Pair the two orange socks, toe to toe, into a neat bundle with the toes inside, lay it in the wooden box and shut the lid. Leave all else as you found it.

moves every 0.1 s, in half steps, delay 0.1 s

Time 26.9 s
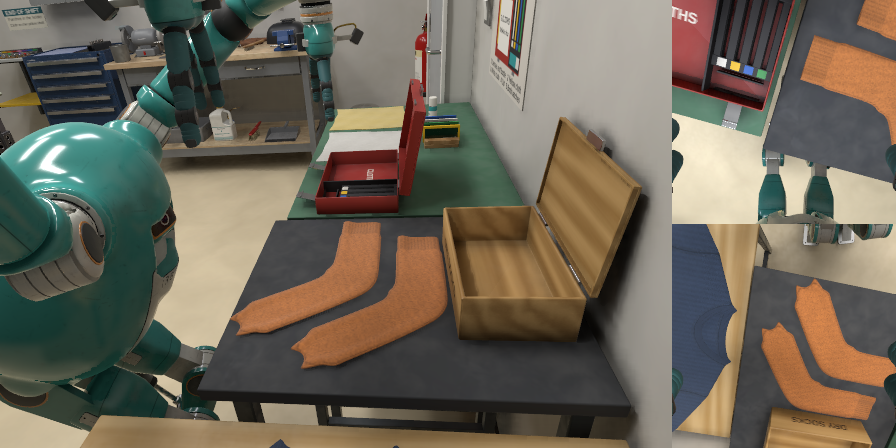C529 R455529375501600500487500599126t500425646i512574647m488574647e403508337 L486555471500600501512501401126t500575645i512426647m488426647e437517523

hold
B502498494
B505493480
B510487462
B514482448
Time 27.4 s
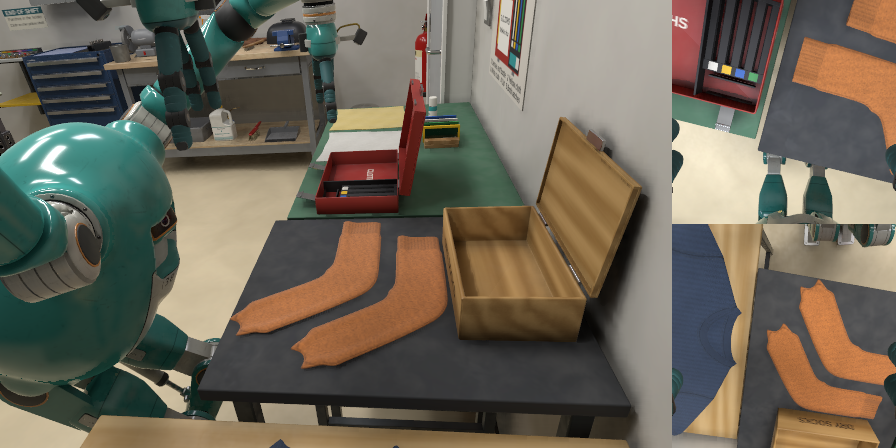C529 R454529373501600500489500599126t500425646i512574647m488574647e402508335 L488555468500600501510501401126t500575645i512426647m488426647e440517520

B516480441
B514481444
B511485456
B507491474
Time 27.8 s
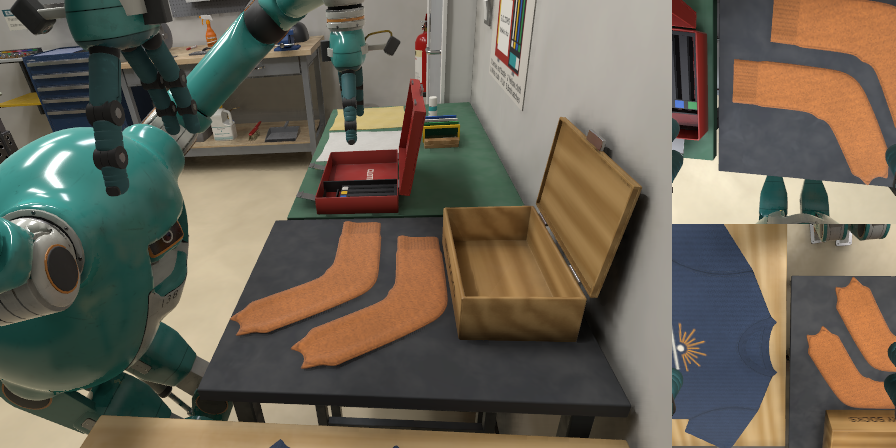C529 R449529349501600501507499600126t500425646i512574647m488574647e392508323 L499556436499600501492501400126t500575645i512426647m488426647e460517500

hold
hold
hold
hold
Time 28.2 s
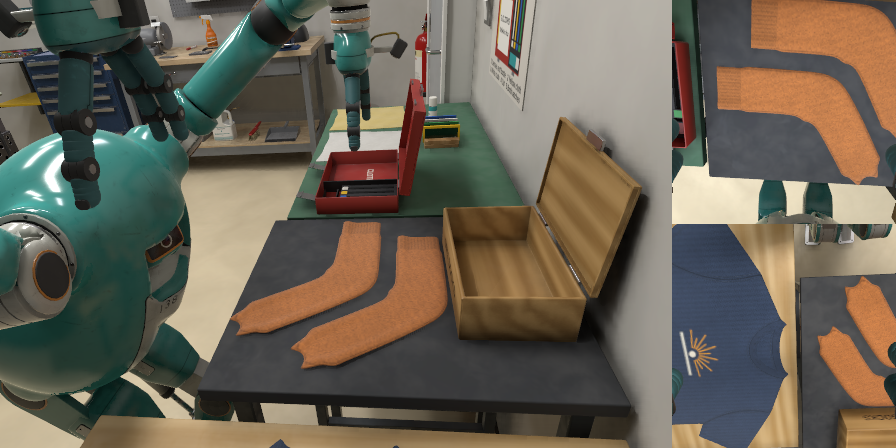C529 R447529346501600500510500600126t500425646i512574647m488574647e388508319 L500555431500600501489501401126t500575645i512426647m488426647e464517493

hold
hold
hold
hold
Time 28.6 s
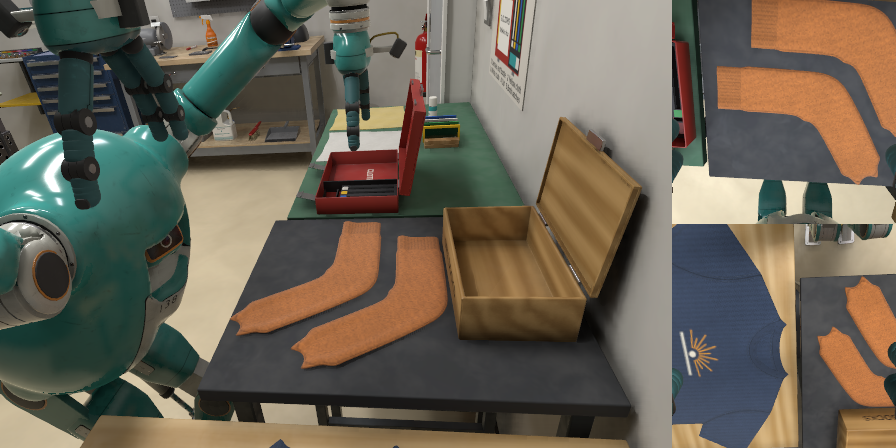C529 R447529345501600500510500600126t500425646i512574647m488574647e389508320 L500555431500600501489501401126t500575645i512426647m488426647e464517493

Rt500507500i500493500m500493500 L514520504t500492500i500508500m500508500
Rt500512500i500488500m500488500 L531544510t500488500i500512500m500512500
Ri500489500m500489500 L542560515t500488500i500512500m500512500
Rt500509499i500490499m500490499 L545566516498500499500t500491499i500511499m500511499
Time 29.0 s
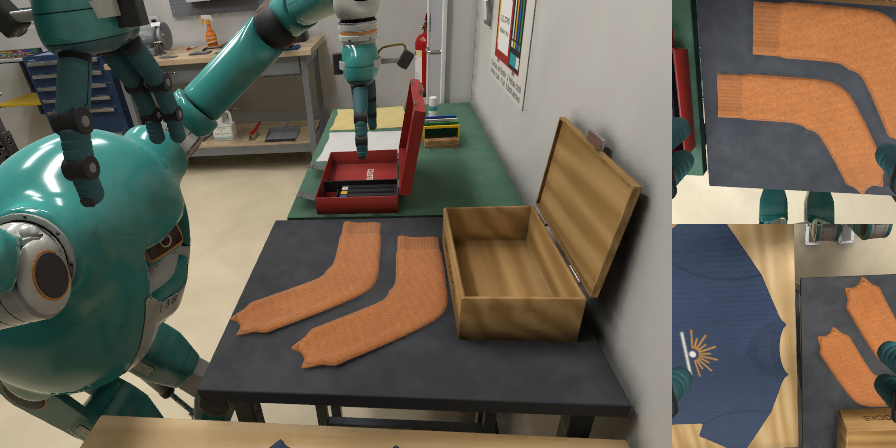C529 R447529345501600500510500600114t500434646i512565647m488565647e389508320 L504561433500600501489501401114t500566646i512435647m488435647e466519494

Rt500507500i500489500m500489500 L547570517t500493500i500511500m500511500
Rt500506500i500489500m500489500 L547574517498500499500t500494500i500511500m500511500
Rt500506500i500488500m500488500 L546574515t500494500i500512500m500512500
Rt500507500i500489500m500489500 L542574510t500494500i500512500m500512500e516530503
